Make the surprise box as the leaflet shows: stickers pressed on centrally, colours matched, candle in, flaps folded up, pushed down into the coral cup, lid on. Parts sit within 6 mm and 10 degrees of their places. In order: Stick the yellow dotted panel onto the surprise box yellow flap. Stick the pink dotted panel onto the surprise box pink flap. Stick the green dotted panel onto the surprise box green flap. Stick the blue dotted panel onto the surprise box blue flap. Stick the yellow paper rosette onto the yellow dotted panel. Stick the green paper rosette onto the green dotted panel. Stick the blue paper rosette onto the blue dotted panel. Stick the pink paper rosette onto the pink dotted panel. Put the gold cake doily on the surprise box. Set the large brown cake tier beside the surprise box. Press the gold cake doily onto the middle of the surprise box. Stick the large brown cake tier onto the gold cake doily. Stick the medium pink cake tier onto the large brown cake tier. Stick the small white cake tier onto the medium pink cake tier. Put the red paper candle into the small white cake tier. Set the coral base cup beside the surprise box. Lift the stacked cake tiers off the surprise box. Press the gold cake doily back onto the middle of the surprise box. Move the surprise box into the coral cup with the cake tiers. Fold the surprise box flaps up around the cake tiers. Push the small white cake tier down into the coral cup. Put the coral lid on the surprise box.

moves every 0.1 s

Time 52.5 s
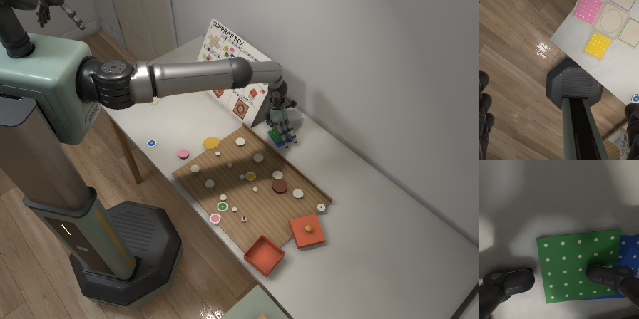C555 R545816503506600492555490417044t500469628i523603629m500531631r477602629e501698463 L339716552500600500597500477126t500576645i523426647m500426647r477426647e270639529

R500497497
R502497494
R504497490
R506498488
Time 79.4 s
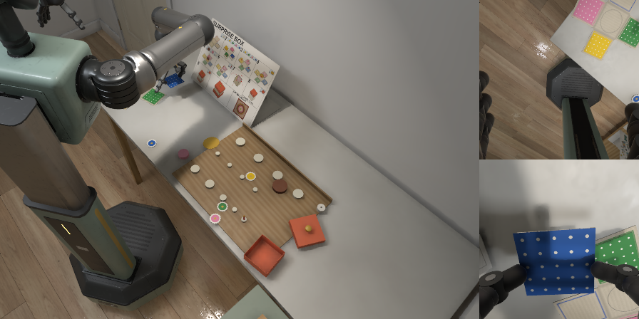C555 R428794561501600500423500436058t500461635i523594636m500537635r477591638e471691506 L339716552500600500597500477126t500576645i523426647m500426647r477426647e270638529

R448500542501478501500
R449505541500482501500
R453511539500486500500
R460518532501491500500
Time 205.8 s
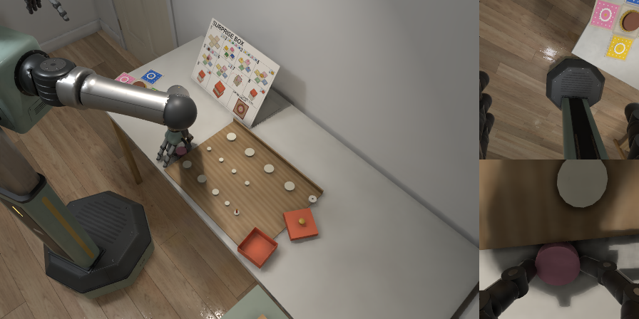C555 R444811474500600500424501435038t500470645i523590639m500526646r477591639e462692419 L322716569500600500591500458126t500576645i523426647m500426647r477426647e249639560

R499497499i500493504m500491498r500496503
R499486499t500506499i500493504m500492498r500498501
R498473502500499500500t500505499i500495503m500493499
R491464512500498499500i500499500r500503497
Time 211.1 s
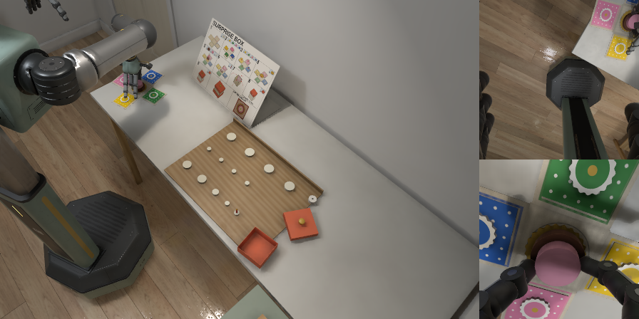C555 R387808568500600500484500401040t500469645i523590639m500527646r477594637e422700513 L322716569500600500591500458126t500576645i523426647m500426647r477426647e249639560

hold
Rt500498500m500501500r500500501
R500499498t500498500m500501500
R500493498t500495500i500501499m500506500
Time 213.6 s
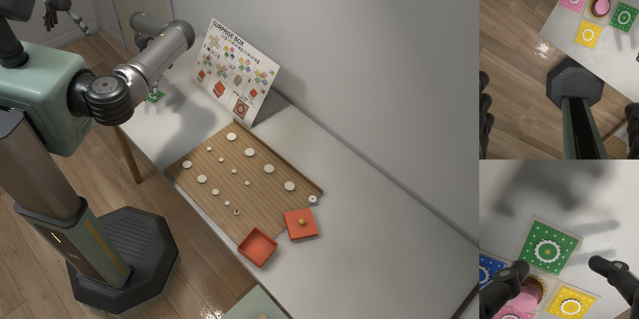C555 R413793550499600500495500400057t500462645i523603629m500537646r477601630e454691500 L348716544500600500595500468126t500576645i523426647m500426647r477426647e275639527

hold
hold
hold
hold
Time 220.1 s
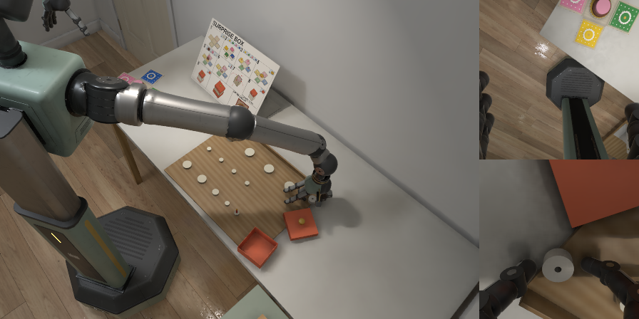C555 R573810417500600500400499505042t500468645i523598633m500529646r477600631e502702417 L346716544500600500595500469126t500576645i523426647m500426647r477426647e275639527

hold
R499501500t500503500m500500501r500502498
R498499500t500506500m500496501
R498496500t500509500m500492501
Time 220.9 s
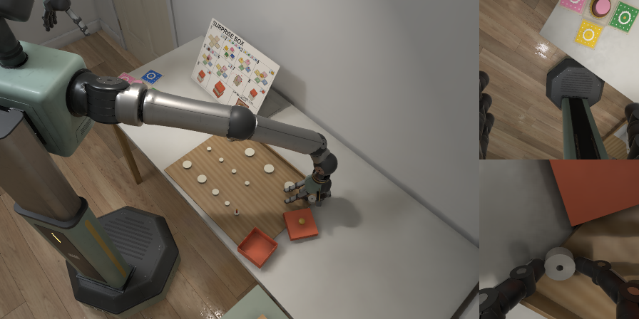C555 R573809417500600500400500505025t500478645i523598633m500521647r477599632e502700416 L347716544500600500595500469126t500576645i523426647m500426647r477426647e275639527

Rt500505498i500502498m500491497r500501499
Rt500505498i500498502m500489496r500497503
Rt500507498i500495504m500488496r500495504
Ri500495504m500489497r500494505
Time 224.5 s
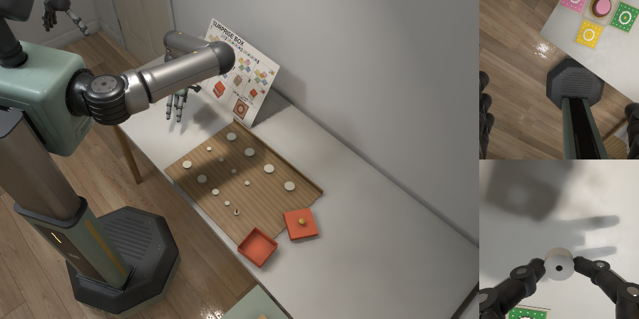C555 R444794522500600500469500405024t500478645i523590638m500520647r477591638e488691472 L346716544500600500595500469126t500576645i523426647m500426647r477426647e275639527

R448498540501484500500
R448499540501484500500
R448499539500485501500
R449499539500486501500
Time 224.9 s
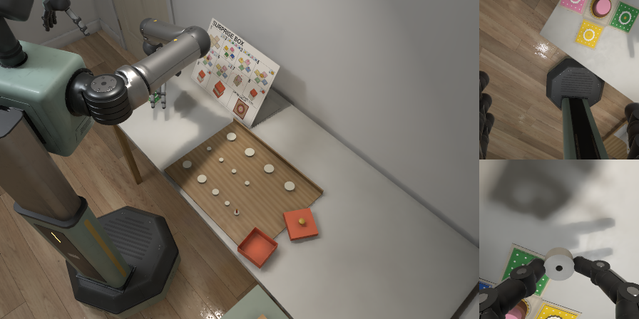C555 R419793542499600500496499400024t500478645i523590638m500520647r477591638e468692492 L346716544500600500595500469126t500576645i523426647m500426647r477426647e275639527

R449499539501486500500
R450499537501489500500
R451500536501492500500
R458501532501495500500
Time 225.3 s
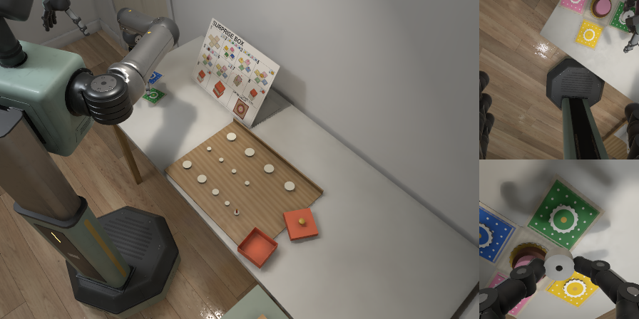C555 R397794559500600500512500401024t500478645i523590638m500520647r477591638e442693505 L346716544500600500595500469126t500576645i523426647m500426647r477426647e275639527

R467502525
R476503519
R485503511
R492502505
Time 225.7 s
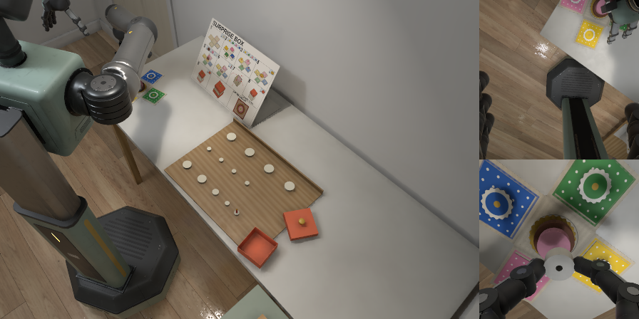C555 R387795567500600500512500401024t500478645i523590638m500520647r477591638e424695509 L346716544500600500595500469126t500576645i523426647m500426647r477426647e275639527

hold
hold
hold
hold
hold
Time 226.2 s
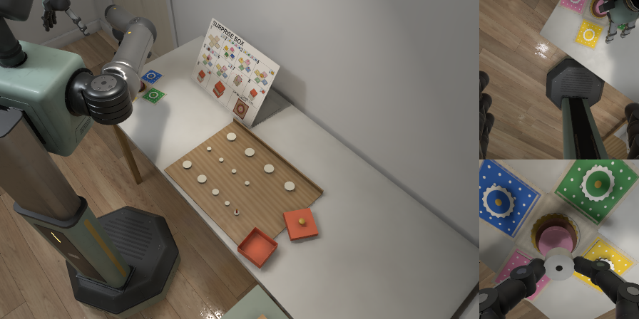C555 R387795568500600501512501401024t500478645i523590638m500520647r477591638e423696509 L346716544500600500595500469126t500576645i523426647m500426647r477426647e275639527

R502499498
R503500497
R503500497
hold
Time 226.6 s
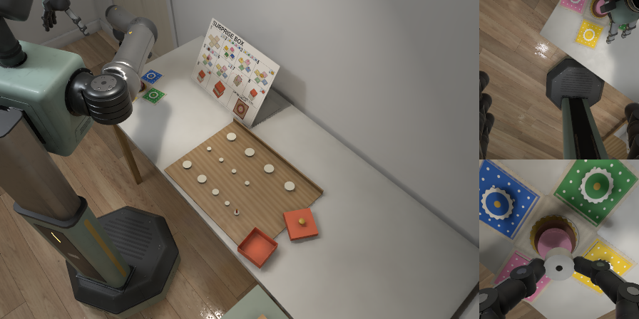C555 R388796567500600501512501401024t500478645i523590638m500520647r477591638e424696509 L346716544500600500595500469126t500576645i523426647m500426647r477426647e275639527

hold
hold
R500505501
R499512503
R499514502
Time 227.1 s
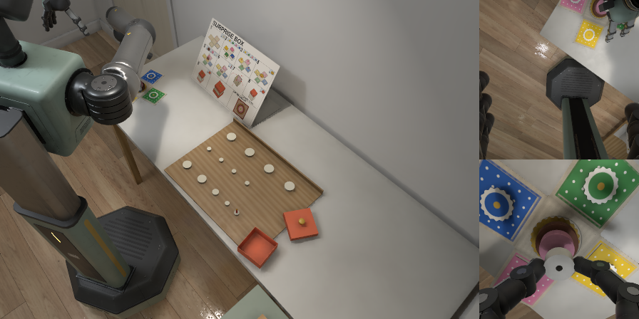C555 R388799568500600501512501401024t500478645i523590638m500520647r477591638e421698508 L346716544500600500595500469126t500576645i523426647m500426647r477426647e275639527

R500511501
R501509499
R500506498500500500500
R501504498
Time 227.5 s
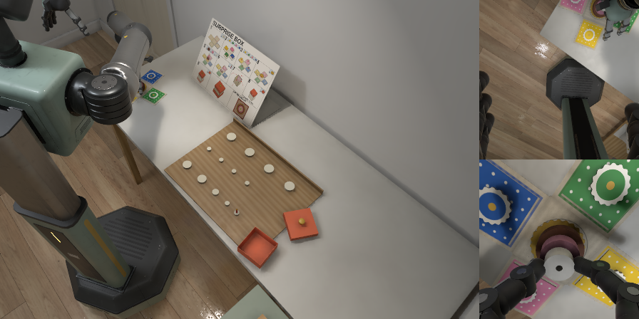C555 R388803569500600500512500401024t500478645i523590638m500520647r477591638e418701508 L346716544500600500595500469126t500576645i523426647m500426647r477426647e275639527

R501502498
R501501498
hold
hold
R501499498t500502500m500497500
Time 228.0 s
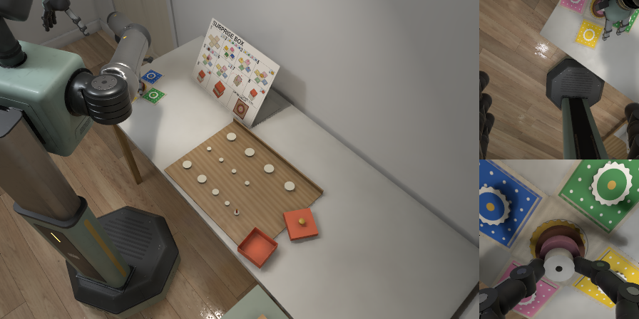C555 R388804569500600500512500401024t500478645i523590638m500520646r477591638e418701508 L346716544500600500595500469126t500576645i523426647m500426647r477426647e275639527

Rt500501500m500500501
R500499498t500499500m500501500
hold
Rt500498500m500501500
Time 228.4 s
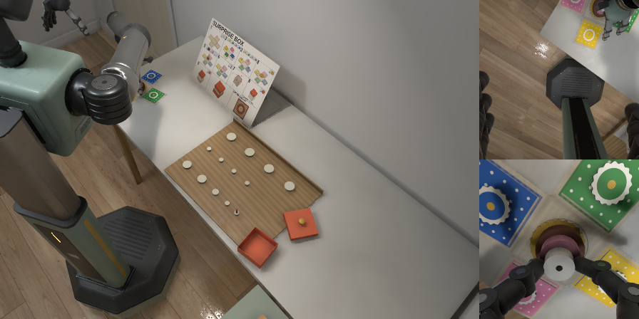C555 R388803569500600500512500401026t500477645i523590638m500521647r477591638e418701508 L346716544500600500595500469126t500576645i523426647m500426647r477426647e275639527

R501497498m500501500
R503486495t500494500i500501500m500506500r500501500
R508476490t500492500i500506496m500509500r500506496
R520477477499501500500i500509494r500508494
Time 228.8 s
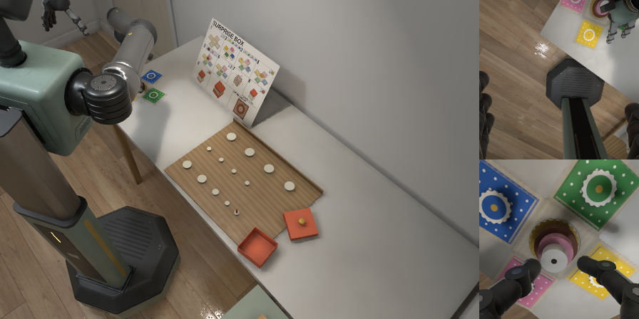C555 R390797566500600501512501401037t500472645i523593636m500527647r477594636e424697508 L346716544501600500595499469126t500576645i523426647m500426647r477426647e275639527

R531483465500502500500i500509493r500508493
R539489457500505500500i500507495m500502500r500507495e563480485
R542496451500509500500i500503497e559481481
R544499448499511500500i500503497r500503498e559491474
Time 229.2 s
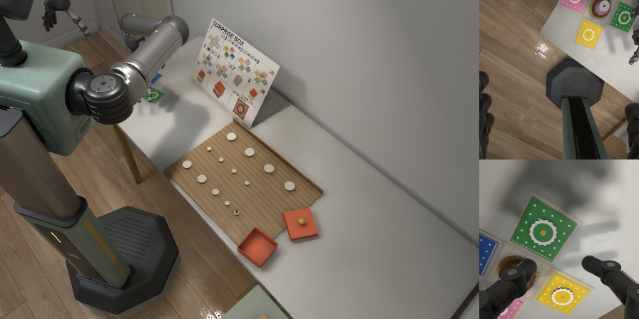C555 R404794550500600501504501400044t500469645i523601631m500530647r477601630e451690502 L346716544500600500595500469126t500576645i523426647m500426647r477426647e275639527

R543500448499512500500i500502498
R543499449499513500500
R544500448499514500500
R544500449499514500500
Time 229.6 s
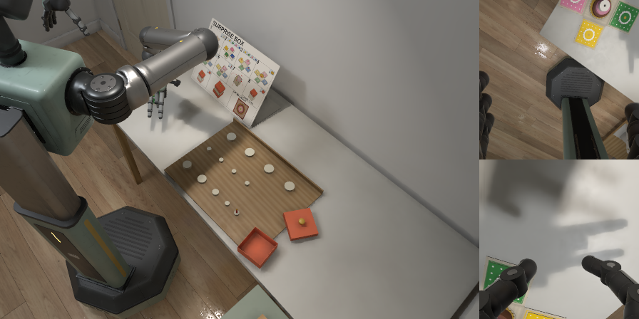C555 R425794524500600500482500402044t500469645i523602629m500530647r477603629e475690487 L346716544500600500595500469126t500576645i523426647m500426647r477426647e275639527

R544500449499513500500
R544500449500513500500
R543499450500513500500e535496446
R544499449499513499500e532494442
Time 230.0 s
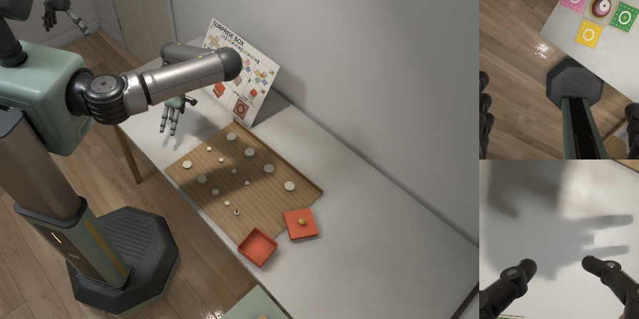C555 R444794502500600500462500408044t500469645i523602629m500530647r477602629e493689463 L346716544500600500595500469126t500576645i523426647m500426647r477426647e275639527

R544499450499513499500e527498437
R544500451499513500500e521499433
R545500451500514500500e515499428
R546500451500514500500e508502424
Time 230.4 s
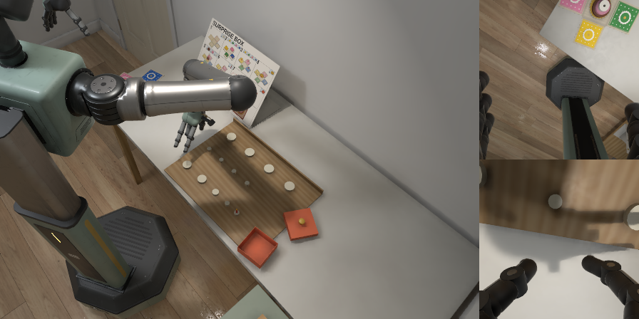C555 R461794483500600500446500416044t500469645i523602629m500530647r477602629e503688433 L346716544500600500595500469126t500576645i523426647m500426647r477426647e275639527

R546499451500513500500e500501426
R544499449499513499500
R541499448499514499500
R537499446500514500500
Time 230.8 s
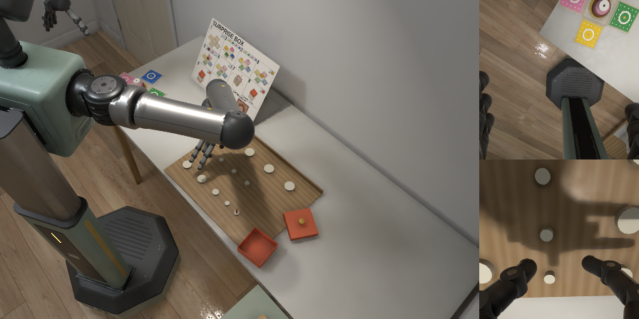C555 R483794459500600500428499431044t500469645i523602629m500530647r477602629e500688400 L347716544500600500595500469126t500576645i523426647m500426647r477426647e275639527

R533499443500514500500
R528499440500513500500e470498439
R524499437500513499500e465498442
R520500437500512499500e463496448
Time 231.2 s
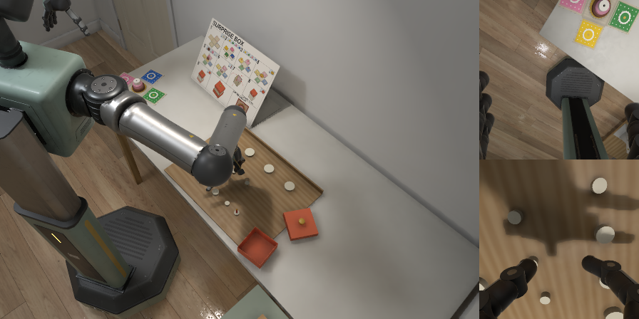C555 R495794432500600500416500446044t500469645i523602629m500530647r477602629e487687371 L347716544500600500595500469126t500576645i523426647m500426647r477426647e275639527

R518501439499509500500e466494458
R517503444499506500500
R514506452500504500500
R510509463
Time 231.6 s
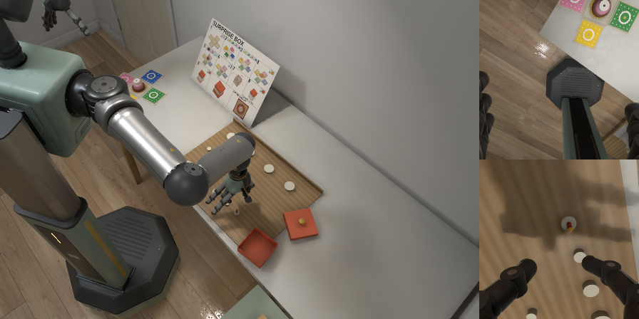C555 R502796409499600500411499454044t500469645i523602629m500530647r477602629e473684357 L346716544500600500595500469126t500576645i523426647m500426647r477426647e275639527

R507510474e490501491
R504507486
hold
hold
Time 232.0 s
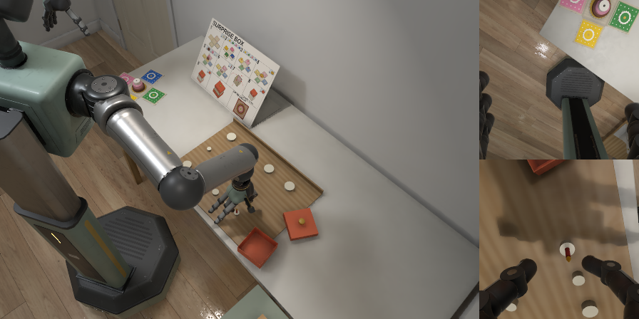C555 R504799404499600500411499454044t500469645i523602629m500530647r477602629e471684354 L347716544500600500595500469126t500576645i523426647m500426647r477426647e275639527

hold
hold
hold
R498499500
R497499501
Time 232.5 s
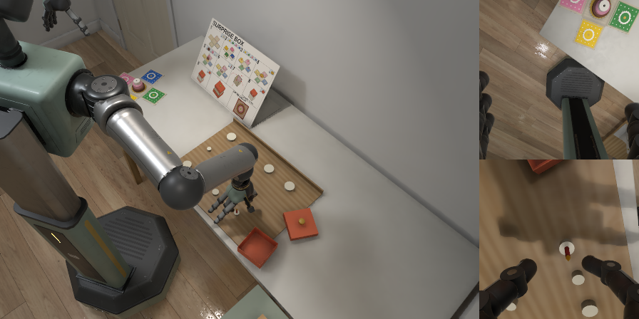C555 R504799404499600500411499454044t500469645i523602629m500530647r477602629e471684354 L347716544500600500595500469126t500576645i523426647m500426647r477426647e275639527

hold
R498499500
hold
hold
R496503498t500503500m500498500
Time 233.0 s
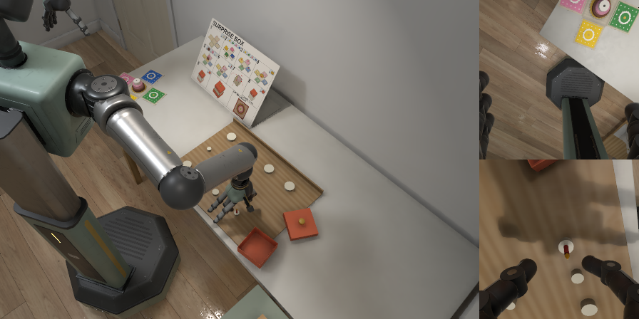C555 R503799405499600500411499454044t500469645i523602629m500530647r477602629e471684354 L347716544500600500595500469126t500576645i523426647m500426647r477426647e275639527

R493508497500501499500t500506500m500495500
R493511497
R495511497t500506500m500495500
R497511498t500505500m500495500
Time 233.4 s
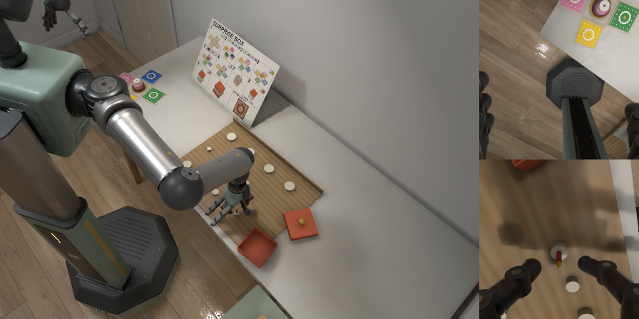C555 R501803404500600500411500455034t500474645i523602629m500526647r477602629e471685354 L346716544500600500595500469126t500576645i523426647m500426647r477426647e275639527

R498510499t500504499m500495499
R499505500t500511497i500496504m500484495r500498502
Rt500501500i500501500m500499500r500500499
Rm500501501
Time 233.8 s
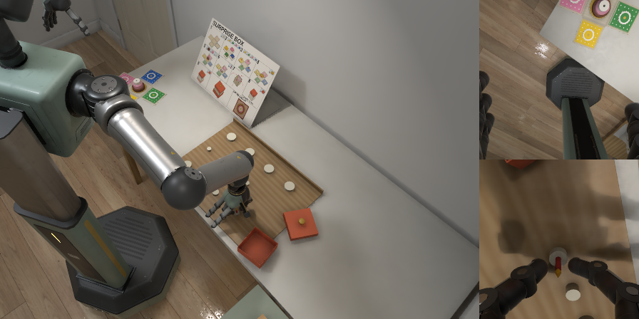C555 R501806404500600500411500455016t500481644i523601631m500515644r477601630e472686355 L347716544500600500595500469126t500576645i523426647m500426647r477426647e275639527

hold
Rr500504496
Rr500504496
Rt500502500i500501499m500498500r500504497
Rt500505500m500495500
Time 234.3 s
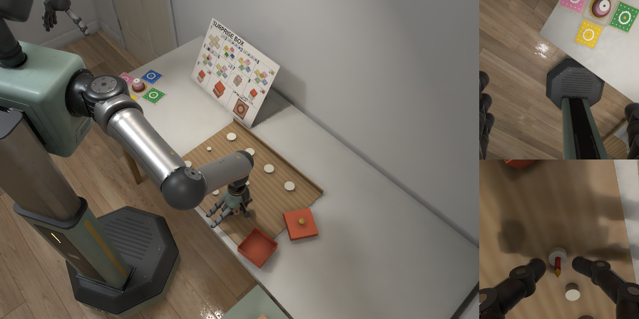C555 R501806403500600500411500455024t500478645i523602630m500520647r477599632e472686355 L347716544500600500595500469126t500576645i523426647m500426647r477426647e275639527

hold
Rt500505500m500495500
Rt500505500m500495500
Rt500505500m500495500
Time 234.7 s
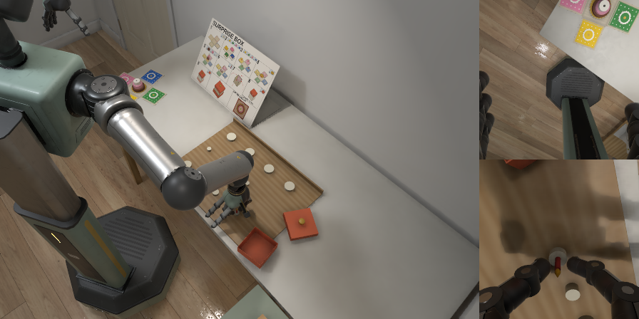C555 R501806403500600500411500455013t500483645i523601630m500515647r477602629e472686355 L347716544500600500595500469126t500576645i523426647m500426647r477426647e275639527

Rt500505500m500495500
Rt500505500m500495500
Rt500505500m500495500
Rt500505500m500495500
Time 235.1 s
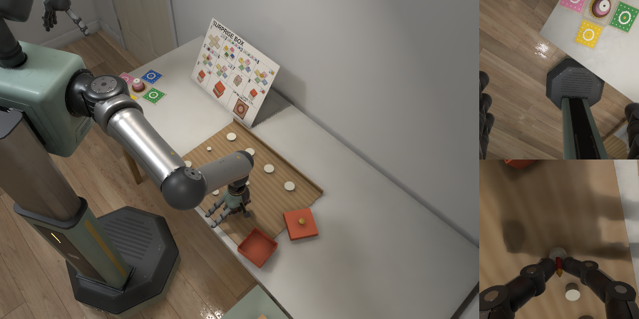C555 R501806403500600500411500455004t500488645i523601630m500510647r477602629e472686355 L347716544500600500595500469126t500576645i523426647m500426647r477426647e275639527

Rt500502499i500501499m500496498
Rt500506497i500499501m500489495r500497502
Rt500511494i500496503m500482490r500494505
Rt500512494i500493506m500481490r500494505
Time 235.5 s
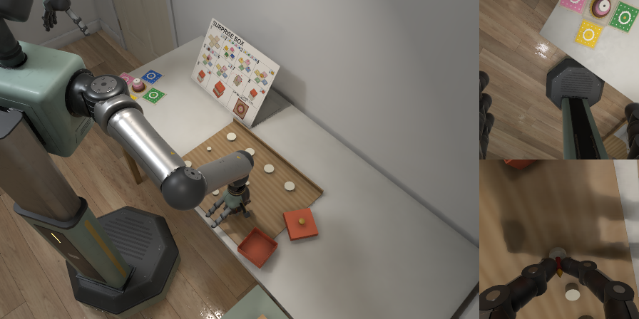C555 R501806403500600500411500455001t500490645i523600632m500508646r477600631e472686355 L347716544500600500595500469126t500576645i523426647m500426647r477426647e275639527

Rt500512494i500493506m500481490r500494505
Ri500494505m500481491r500494505
Ri500494504r500493505
Rr500493505
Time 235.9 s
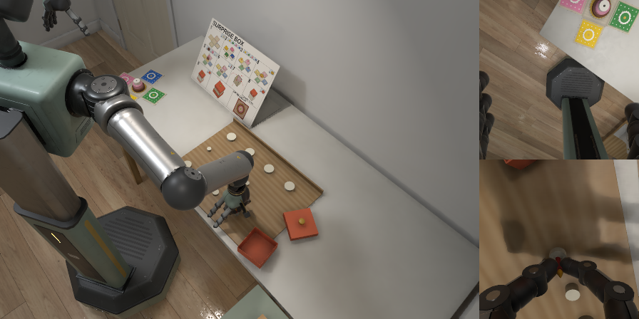C555 R501806403500600500411500455000t500490644i523592638m500508646r477593637e472686355 L347716544500600500595500469126t500576645i523426647m500426647r477426647e275639527

hold
R499497500r500494503e498502498
R498486501e495499496
R497474507
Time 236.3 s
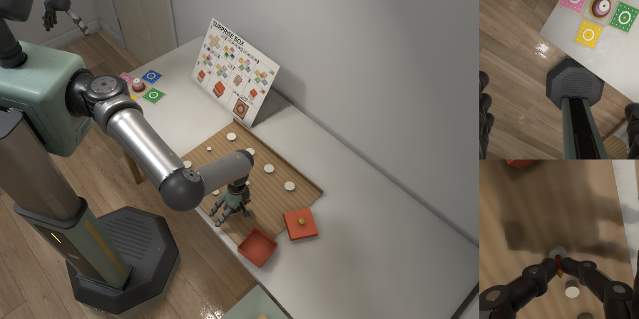C555 R501804404500600500411500455000t500490644i523585643m500508646r477585642e470686354 L347716544500600500595500469126t500576645i523426647m500426647r477426647e275639527

R491473526500497500500i500504498r500495503
R486479546500494500500r500494503e522500519
R484488559500489500500e533506530
R483494564500484500500e540507543
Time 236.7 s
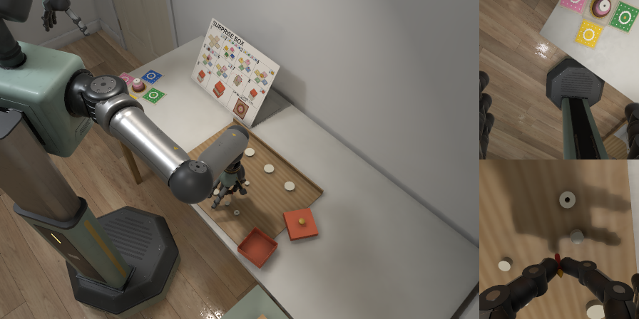C555 R496795421500600500415500447000t500490644i523588641m500508646r477580644e478685361 L346716544500600500595500469126t500576645i523426647m500426647r477426647e275639527

R480498565500480500500e542506552
R478499564500478500500e539507558
R473498562500477500500i500499500r500499500e535506563
R469498560500477500500
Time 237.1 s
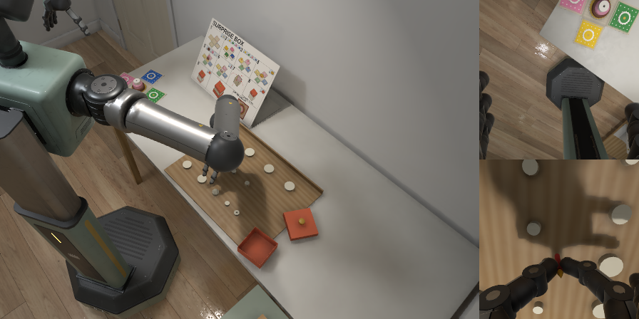C555 R487794449500600500437500423000t500490644i523588640m500508646r477578645e495688386 L347716544500600500595500469126t500576645i523426647m500426647r477426647e275639527

R463499557500477500500i500498501
R458499555501477500500i500496502
R455499552501476500500i500495503
R453499549500477500500
